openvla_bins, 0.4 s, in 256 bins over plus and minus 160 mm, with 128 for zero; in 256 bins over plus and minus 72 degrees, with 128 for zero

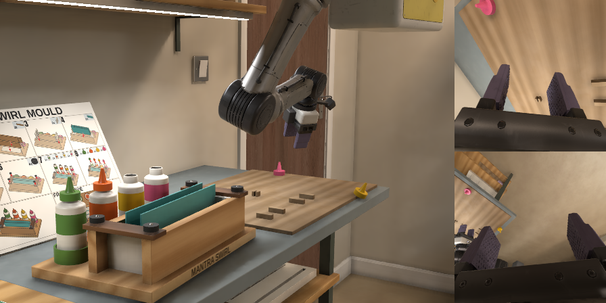R 505 -480 2019, 0 99 16, 92 -6 38, 94. L 191 -38 1694, -15 84 52, 37 53 -76, 54. Base. Camera 388, 0 -99 -16

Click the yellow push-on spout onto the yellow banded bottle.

128 128 128 128 128 128 255 199 141 102 118 168 161 146 128 128 128
